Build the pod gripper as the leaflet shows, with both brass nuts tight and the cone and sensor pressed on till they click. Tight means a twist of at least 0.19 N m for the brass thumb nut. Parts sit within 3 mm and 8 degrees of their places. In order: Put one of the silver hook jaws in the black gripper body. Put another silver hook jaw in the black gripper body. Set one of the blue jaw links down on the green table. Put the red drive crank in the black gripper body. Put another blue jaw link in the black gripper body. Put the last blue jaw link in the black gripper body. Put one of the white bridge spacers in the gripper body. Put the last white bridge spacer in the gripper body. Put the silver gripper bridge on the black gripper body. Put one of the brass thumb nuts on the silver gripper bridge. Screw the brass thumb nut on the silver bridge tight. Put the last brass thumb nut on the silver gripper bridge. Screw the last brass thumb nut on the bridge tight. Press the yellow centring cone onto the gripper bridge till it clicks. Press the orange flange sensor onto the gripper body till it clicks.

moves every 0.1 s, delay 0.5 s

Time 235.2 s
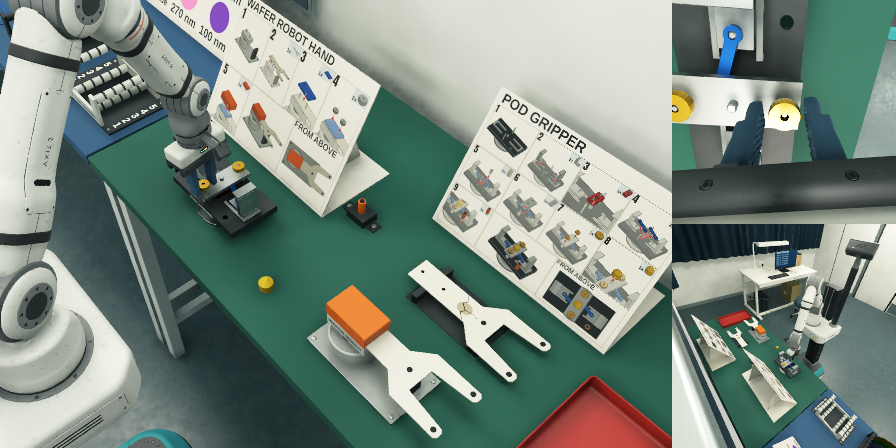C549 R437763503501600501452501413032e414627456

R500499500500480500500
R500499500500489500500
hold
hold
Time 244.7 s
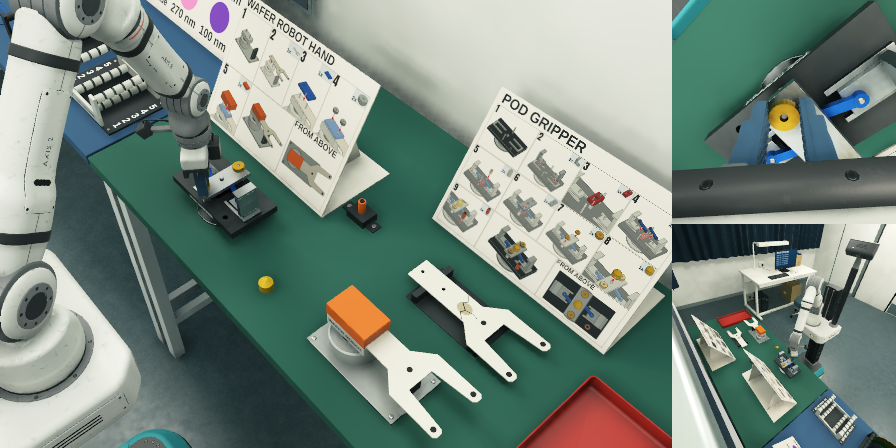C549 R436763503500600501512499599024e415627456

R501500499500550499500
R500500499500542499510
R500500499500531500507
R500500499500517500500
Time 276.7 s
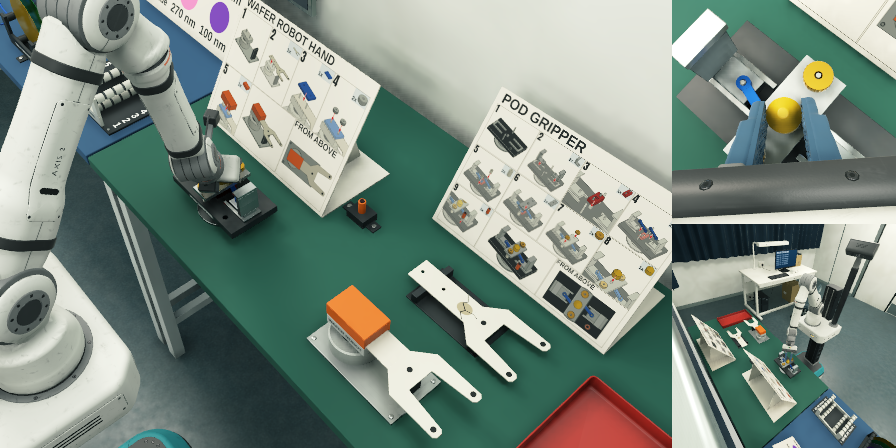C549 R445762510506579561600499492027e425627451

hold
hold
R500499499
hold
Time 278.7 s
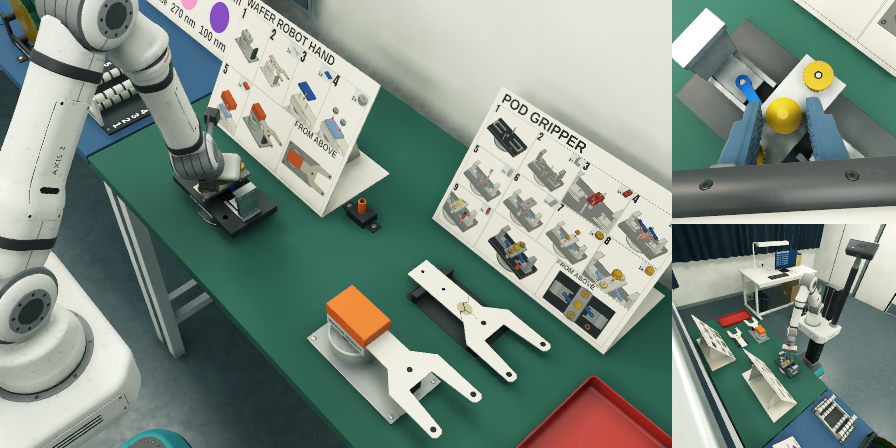C549 R445762510505580559600499492035e424627451

R500481500
R503478500501501500500
R516477498501504500500
R532479495502507499503
R544485494502510500500
R550493492501511500500
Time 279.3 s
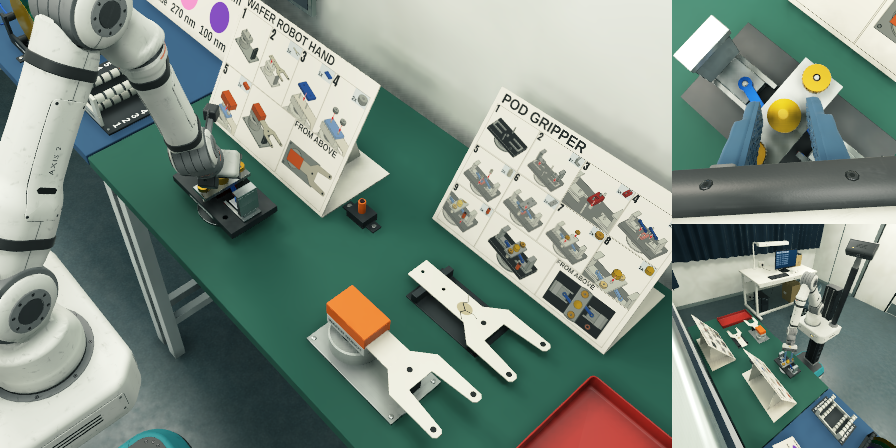C549 R445757510505580559600499492035e422624448

R552497492500511500500
R552500491500511500500
R552502491500510500500
R552503491500510500500
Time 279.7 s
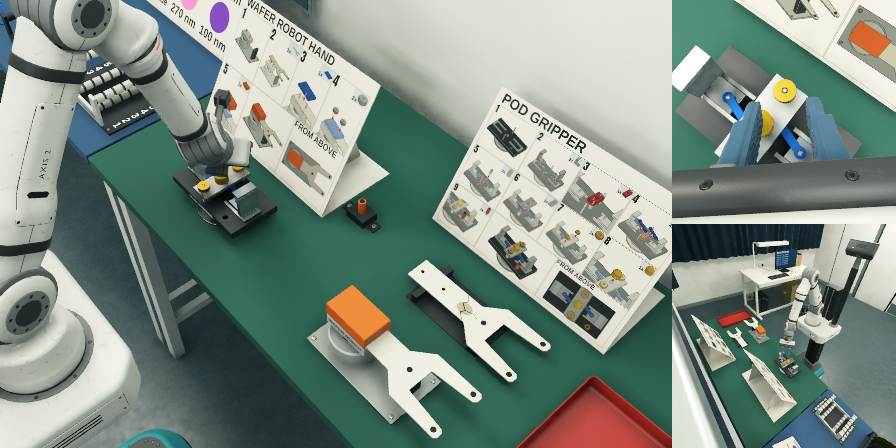C549 R457749508511579560598499483038e423620440

R552505491500510500500
R552508491500509499500
R551512491499509499500
R547516492499509500500
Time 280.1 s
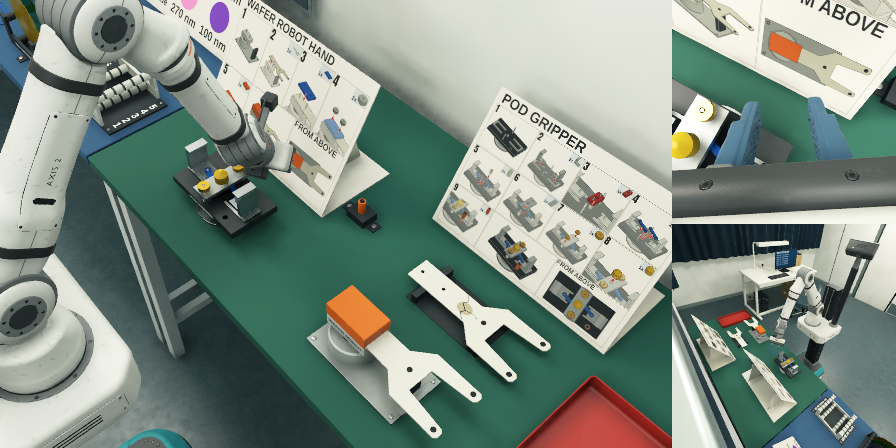C549 R479748504520579558595500468038e432623438

R537518494499507501500
R526519495499504501500
R514517497499502501500
R506513499
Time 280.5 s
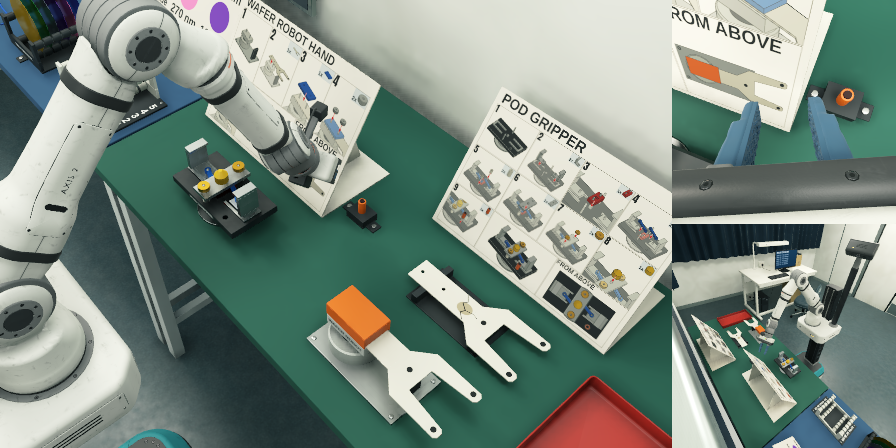C549 R501752500528579555589499455038e442629437

R502507500499501500500
hold
hold
hold
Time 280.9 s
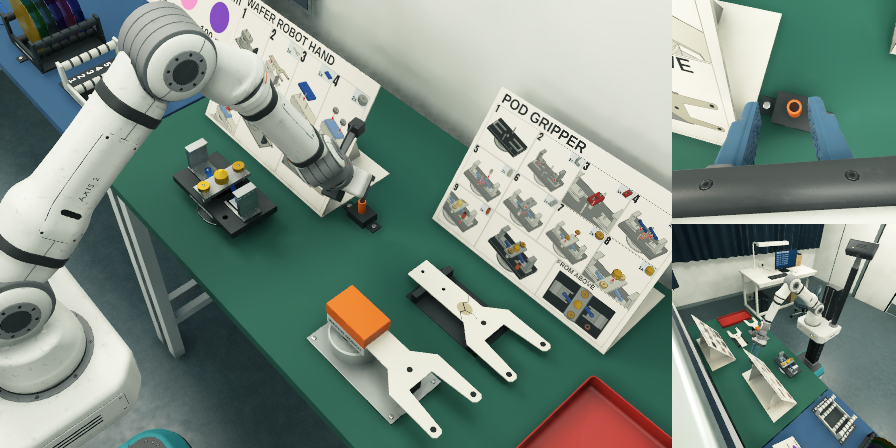C549 R513760498530580551586500449038e450637439

R502505502
R504512505
R505520506
R505522506
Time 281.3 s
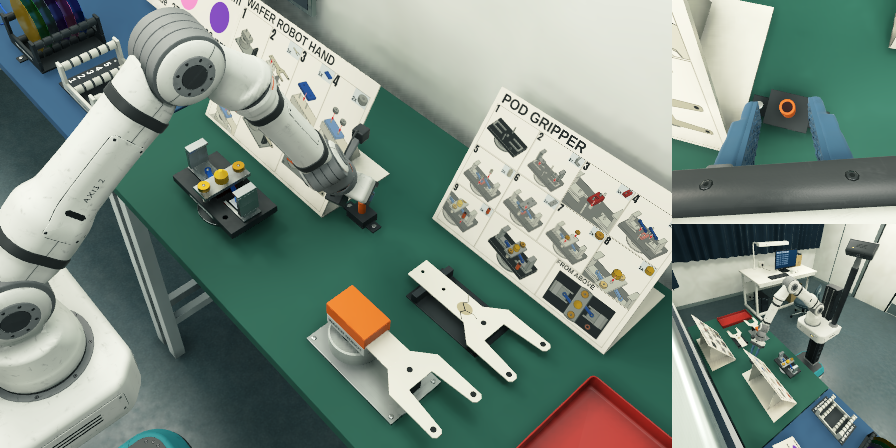C549 R514762498531581550585500448038e451639439

R503519503
R501514501
R500509500
R500504500
R500502500
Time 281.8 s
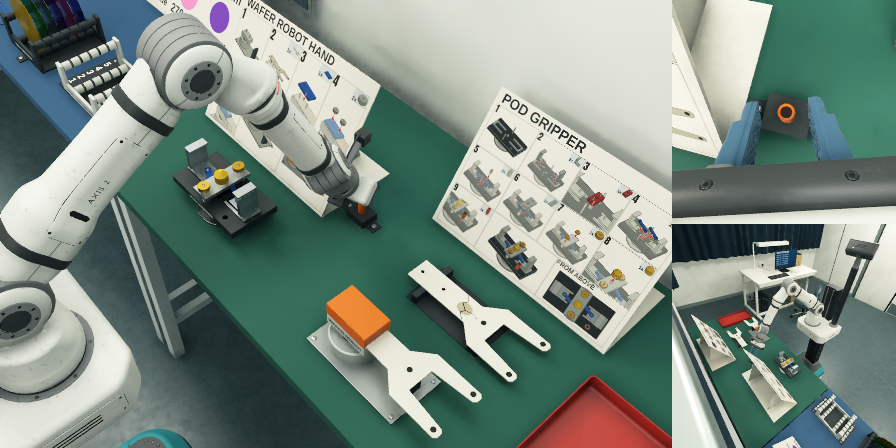C549 R516768500531581550586500448038e455645442

hold
hold
R500499500500500500462
hold
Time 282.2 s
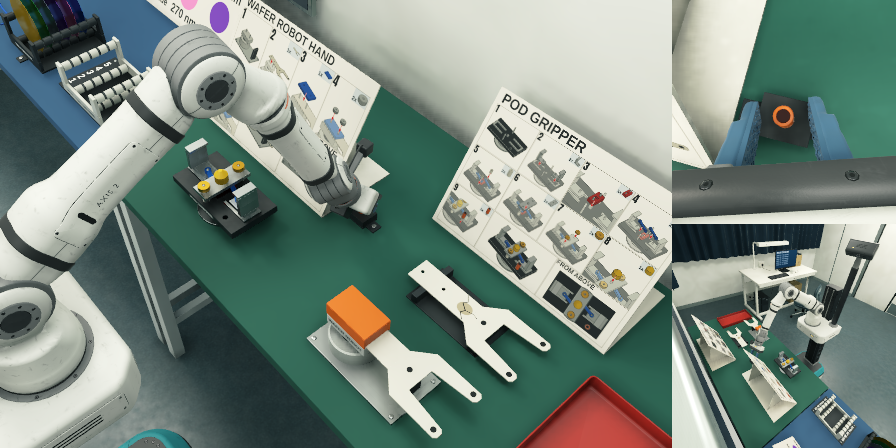C549 R516774501531581550586500448038e457648444

hold
hold
hold
hold
hold
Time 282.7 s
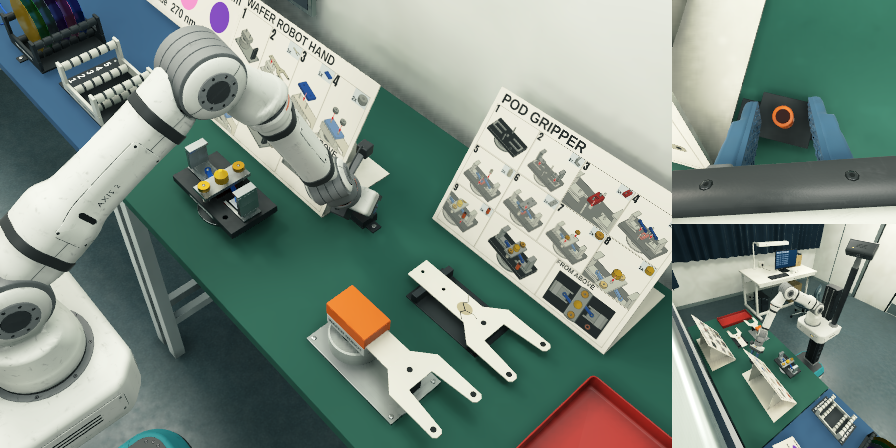C549 R516774501531581550586500448038e457648444

hold
hold
hold
R499493499
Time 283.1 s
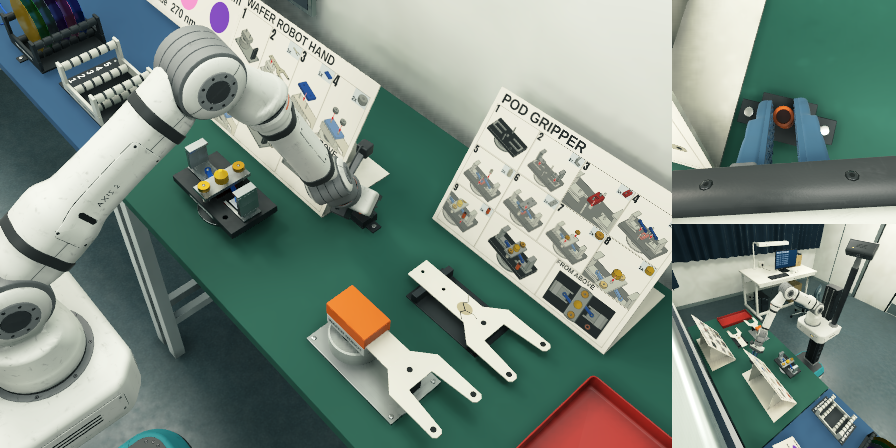C549 R516774501531581550586500448015e457648444

R499486499
R499478499500501500500
R497473498500502500500
R491464497500506500500
R484458496500511501500
R476460495500515503500
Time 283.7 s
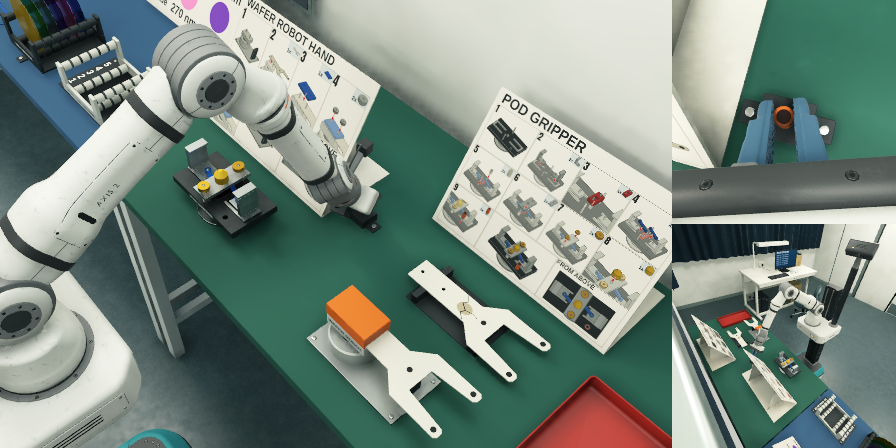C549 R516771501531581550585500448015e456646443

R472469495499516504500
R477481496499513504500
R483490497499509503500
R487494498499507502500
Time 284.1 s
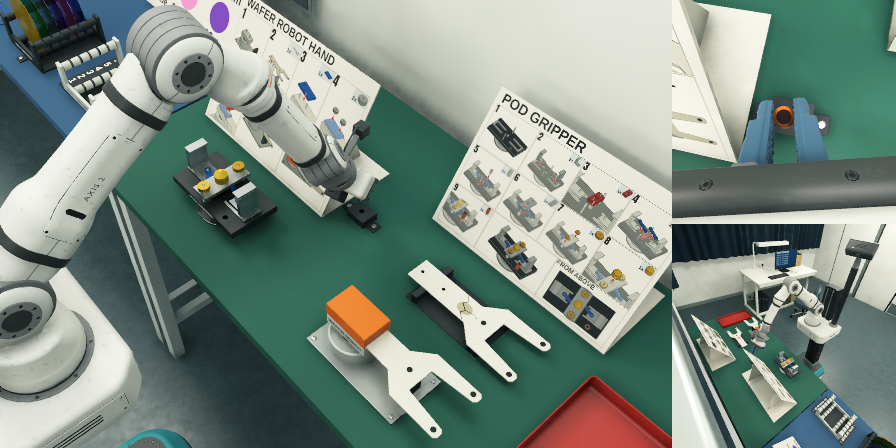C549 R512756499535581548580501440015e447634440

R487494498499507502500
R486495498499506502500
R483494497499508502500
R474492496499513502500
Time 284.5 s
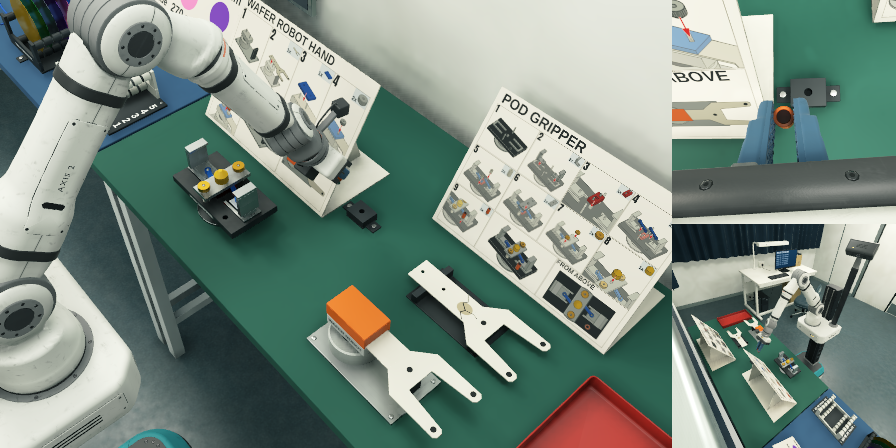C549 R503747498539583540568504426015e436625438

R464490495498517502500
R459490494498519501500
R457493493499520501500
R456497494499520500500
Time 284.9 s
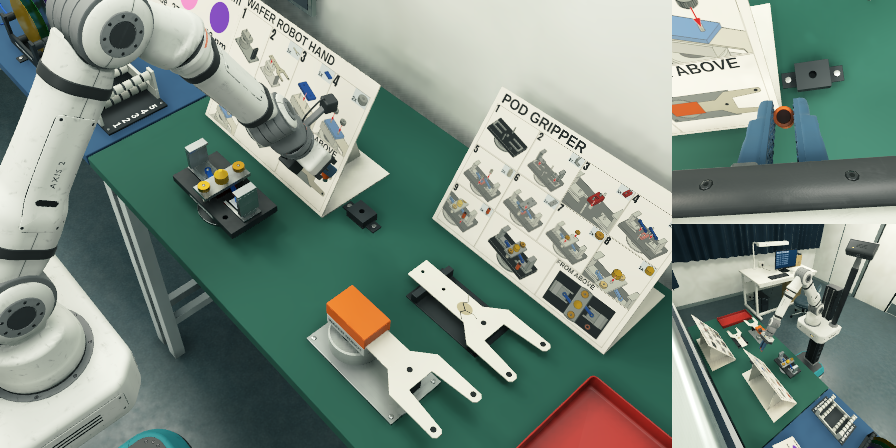C549 R497744497540585535559505420015e431622437

R454499494498519499500
R453500494498519498500
R453503494499518496500
R454508494499518494500
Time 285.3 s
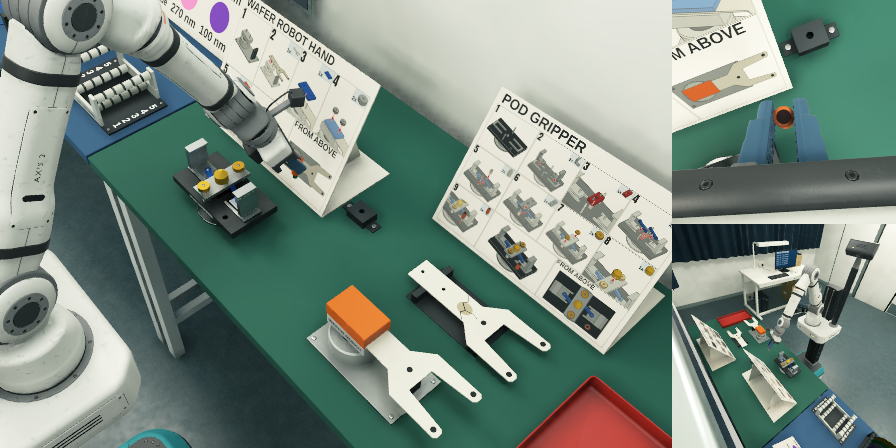C549 R480740495546586522535505407015e418616437

R461517494498515494500
R477531496497510496500
R491540497498505498500
R498538499
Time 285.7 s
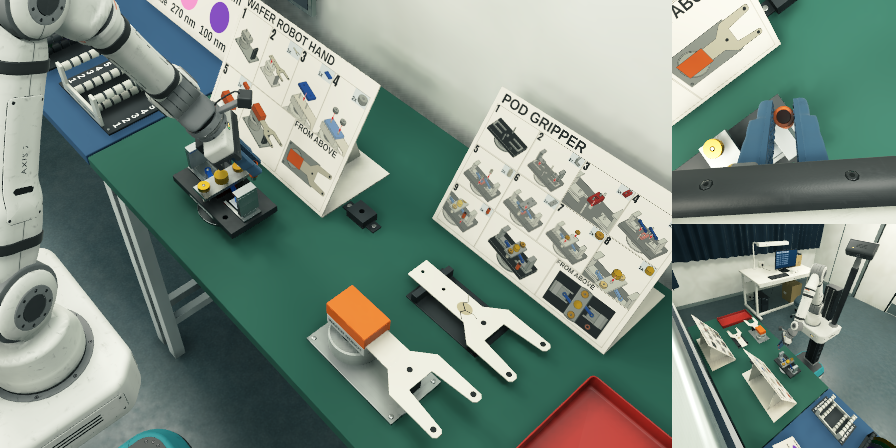C549 R460740492553584507509503400015e407614440

R499529500
R499519499
R500512500
hold
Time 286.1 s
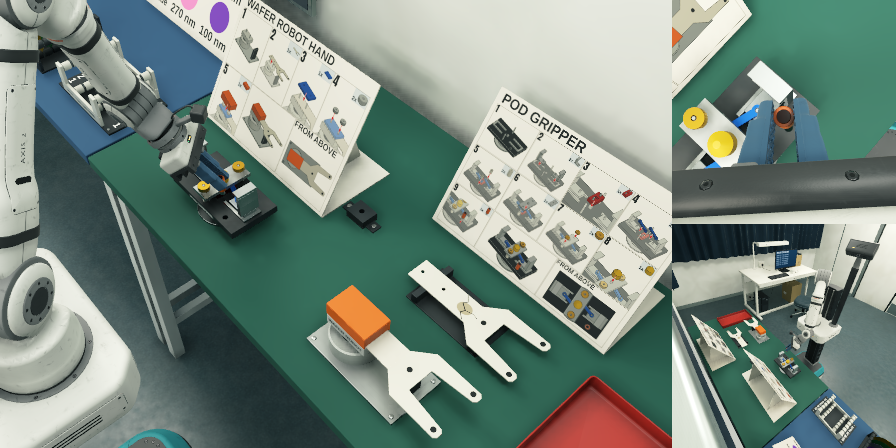C549 R449752491559581495492500400015e403622454

R500501500
hold
hold
R500500500
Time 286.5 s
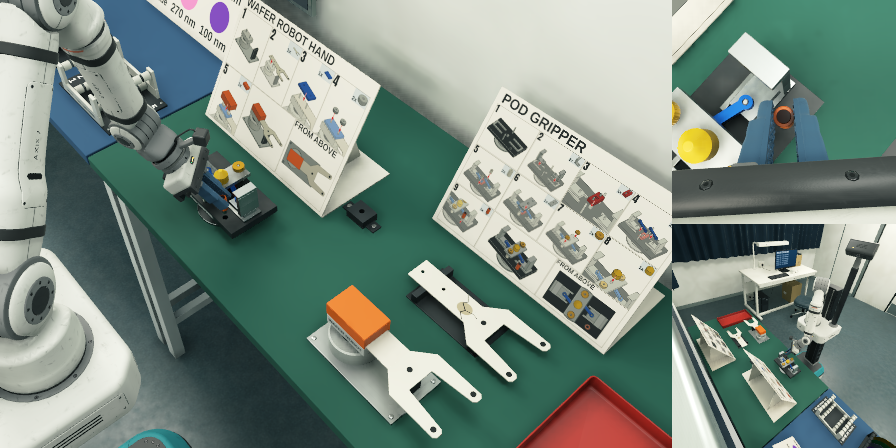C549 R449762491559581496492500400015e405628461

R499501500
R499503500
R499504501501500499500
R499504501
R499503500
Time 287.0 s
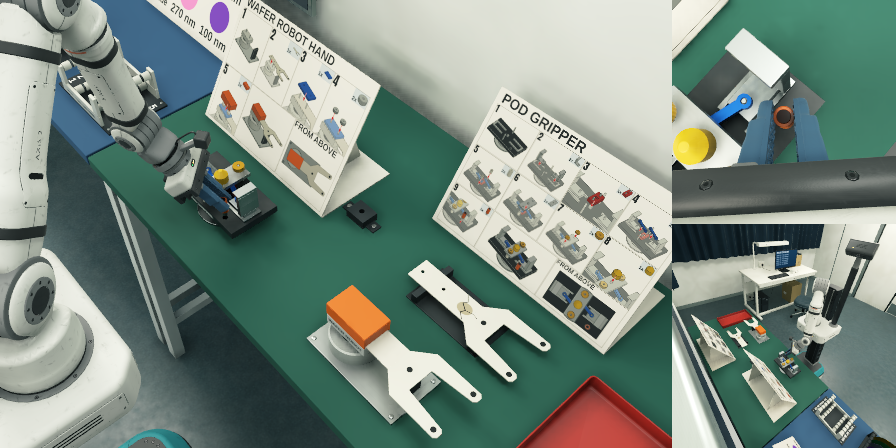C549 R449762491559581496493500400015e405628461

hold
R500501500
R500502500
R500502500
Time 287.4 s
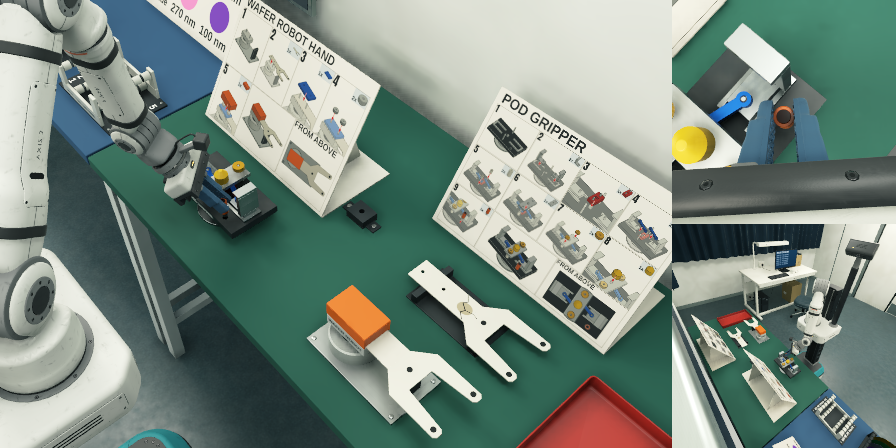C549 R448764491560580496493501400015e405629463

R500502500
R500503499
R500504499
R500504500
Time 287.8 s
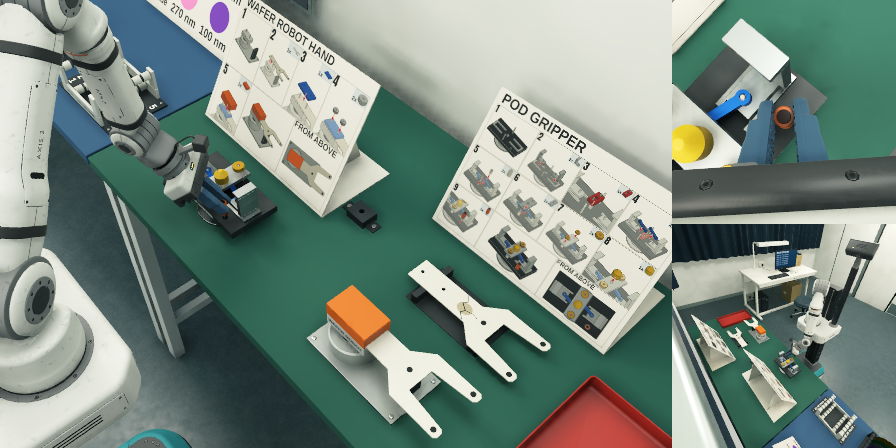C549 R448764491560580496493501400015e405630463

R500504500
R500504500
hold
hold
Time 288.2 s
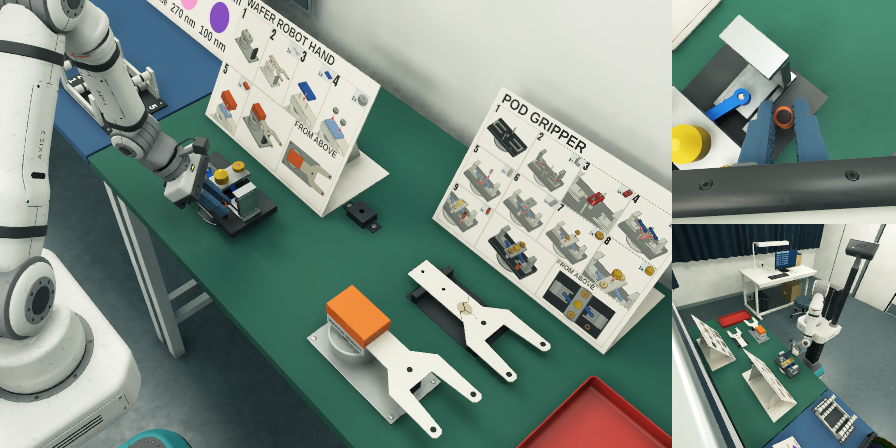C549 R448766491560580497493501400015e405631464

hold
R500502499
R500504499
R499506499
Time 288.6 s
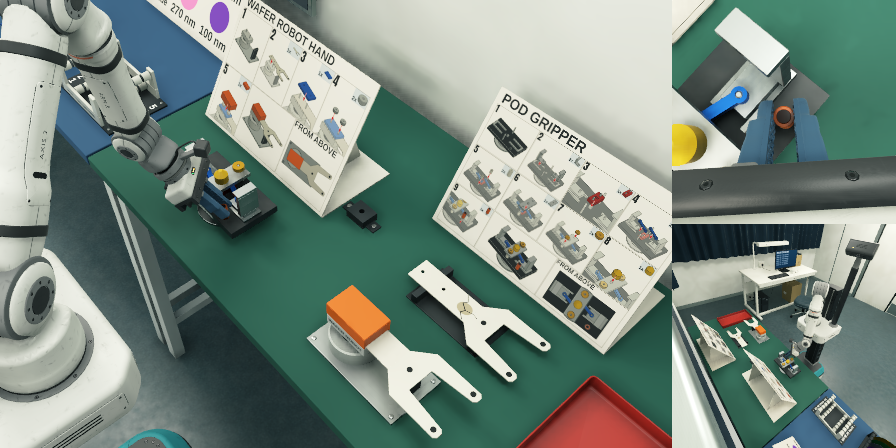C549 R448767491560580496493501400015e406632465

R500507499
R500509500
hold
R500509499
R500508499
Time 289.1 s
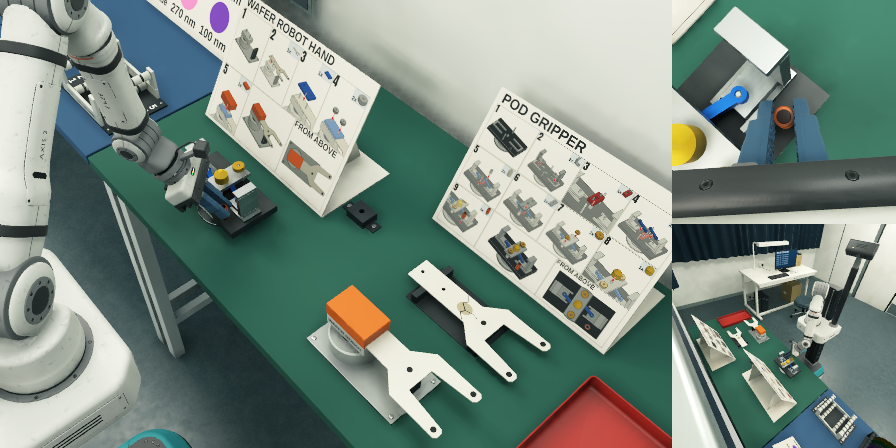C549 R448767491560580497493502400015e405632466

R500505499
R500502499
R499499499
R499497499
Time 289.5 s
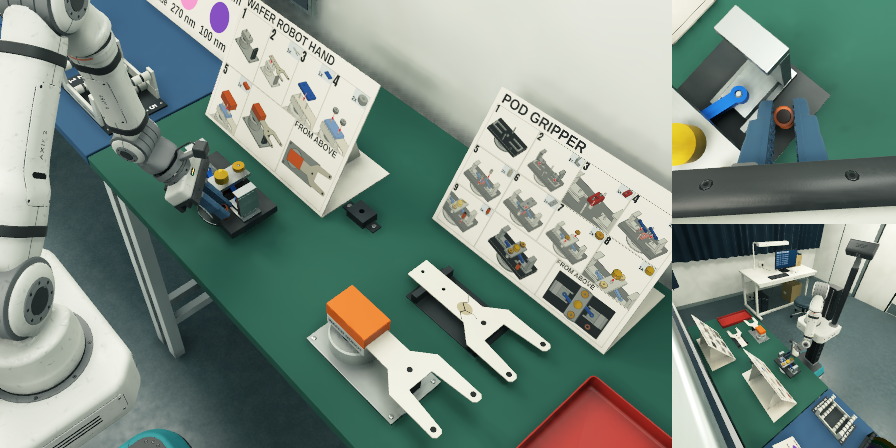C549 R448768491561579497493501400015e405633466

hold
hold
R500499499
hold
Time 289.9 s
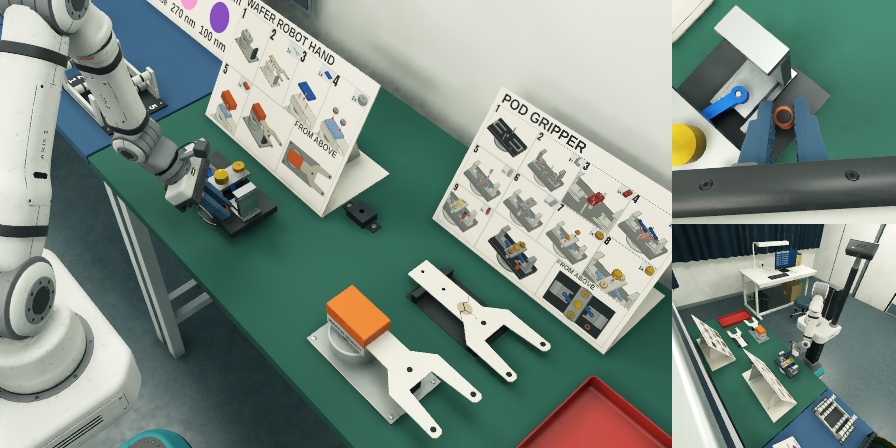C549 R448768491560580496493501400015e405632466

hold
hold
hold
hold
hold
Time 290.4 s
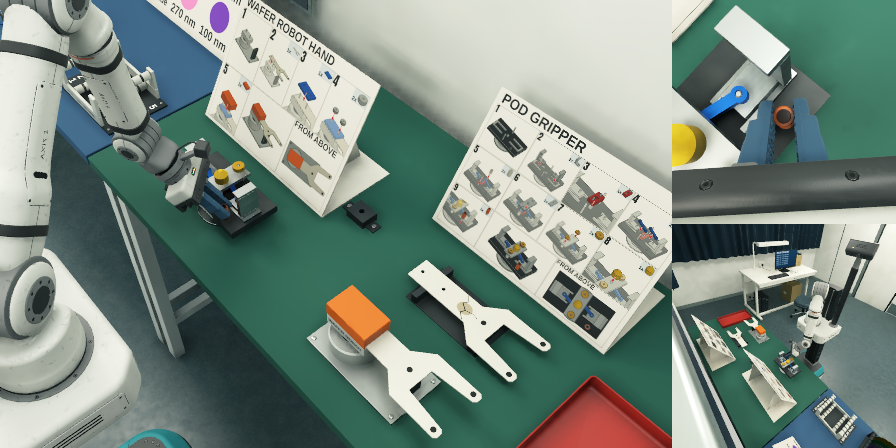C549 R448768491560580496493501400015e406632466

hold
R500500500500500500510
R500500500500500500508
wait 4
R500493499
R499487500
R499481500
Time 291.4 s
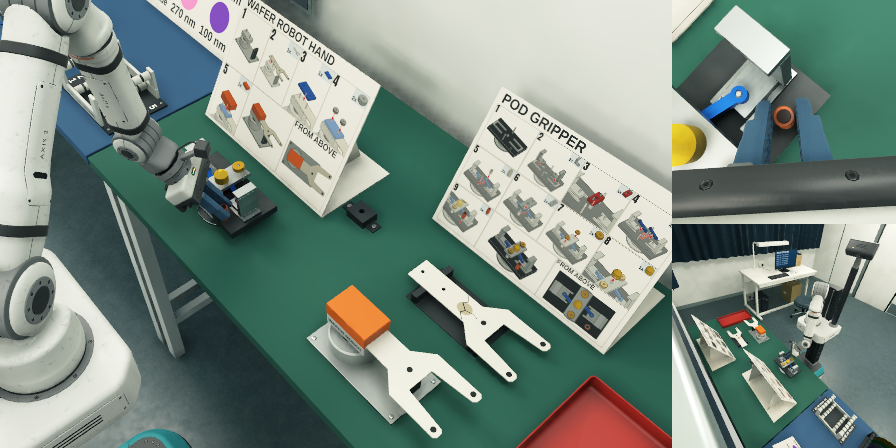C549 R448768491560580496493501400023e406632466

R500477500501500499500
R501472501503500499500
R500467500505500499537
R498459498506500498500
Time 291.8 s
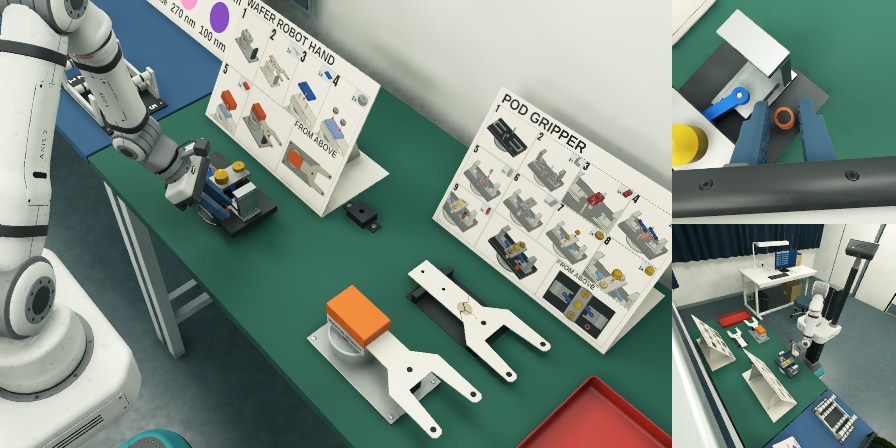C549 R448765491560580496493501400023e405630464

R497454496506500497500
R494452491504500498500
R491455486
R488468481496500501500
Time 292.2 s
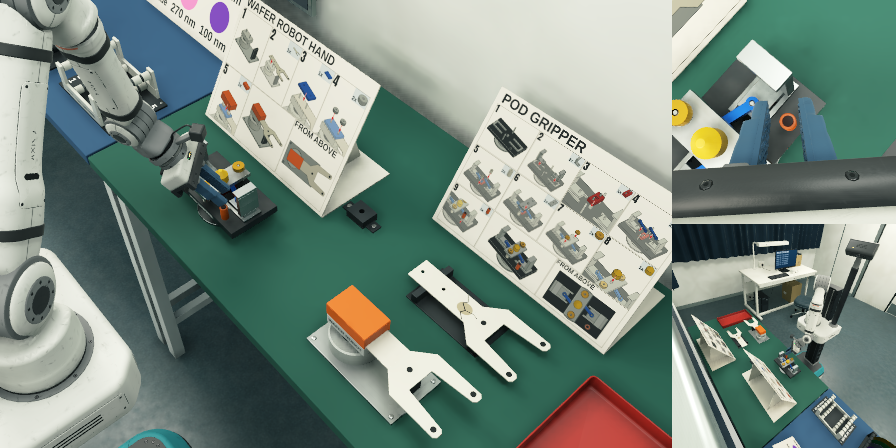C549 R448753491561580500493505400023e402622454

R487483480493500502500
R491495486493500503500
R496501491494501502500
hold
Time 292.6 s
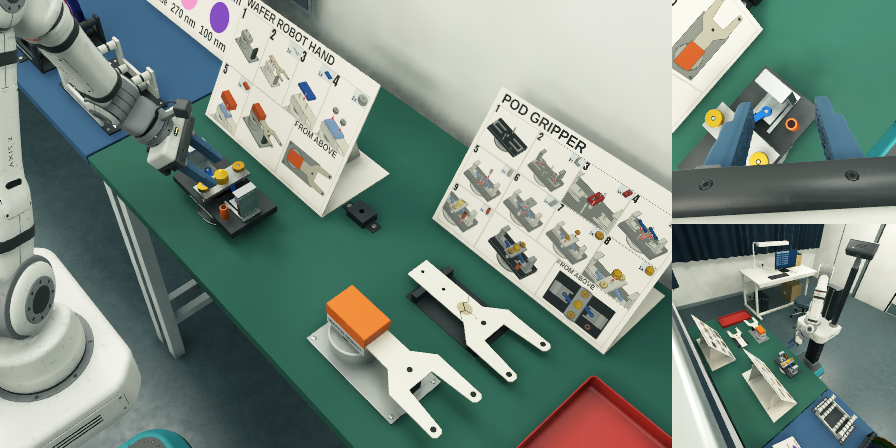C549 R446733487563578505493512401057e396610435

R499502499
hold
R500500500
hold
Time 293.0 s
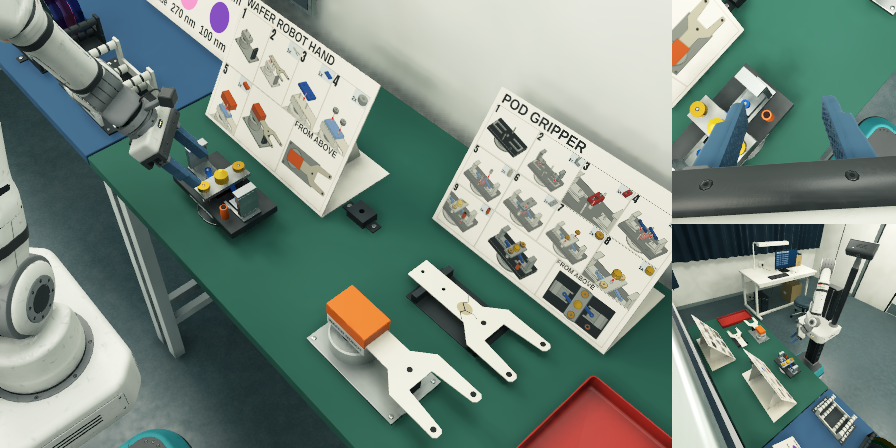C549 R442729481560580497493502400060e394608429

hold
hold
hold
hold
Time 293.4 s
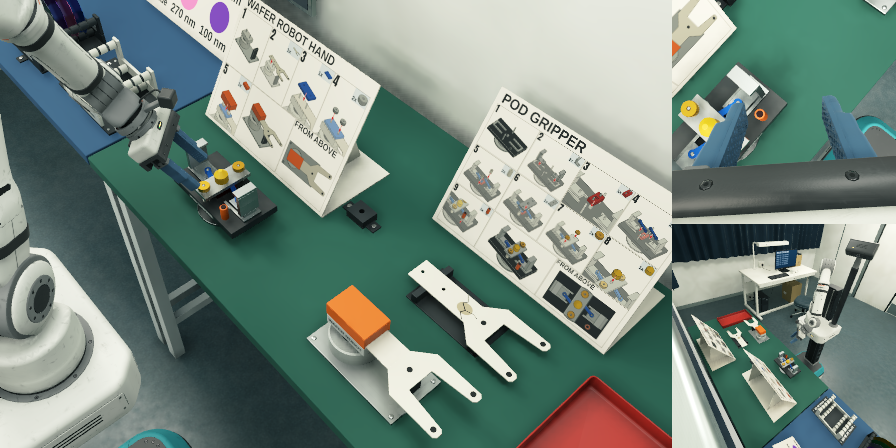C549 R441730480560580496492501400060e394608429

hold
hold
hold
hold
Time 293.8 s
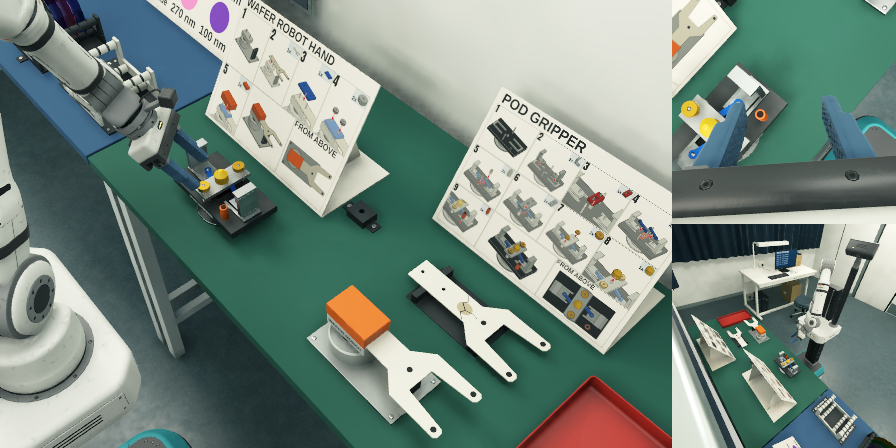C549 R441730481560580496492501400060e394608429

hold
hold
hold
hold
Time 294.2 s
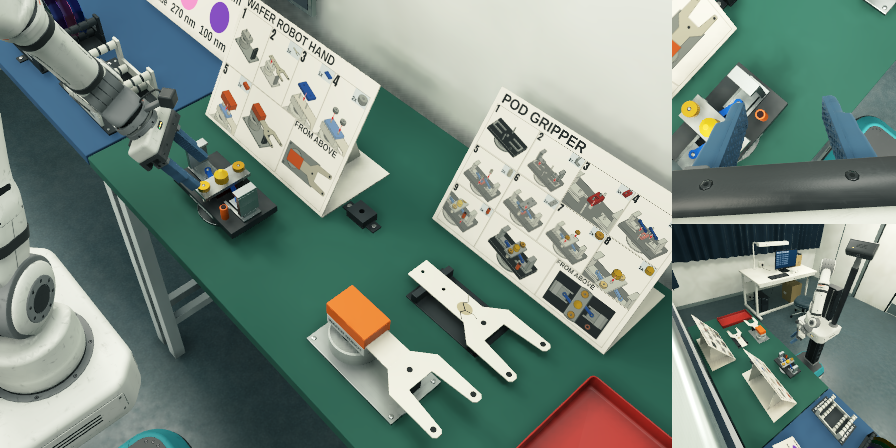C549 R441730481560580496492501400060e394608429

done
